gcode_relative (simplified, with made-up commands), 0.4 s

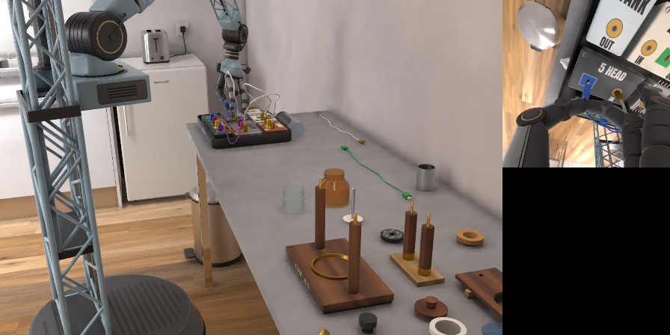R 621 394 97, -22 -3 -97, 15 -99 0, 0, tips 0 -12 159, 30 97 175, 0 6 161, -30 97 175. Base. Camera -250 -1659 599, 41 85 -33, 90 -44 -3

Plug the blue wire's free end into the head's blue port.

G91 G1 X-1.6 Y0.7 Z-5.6
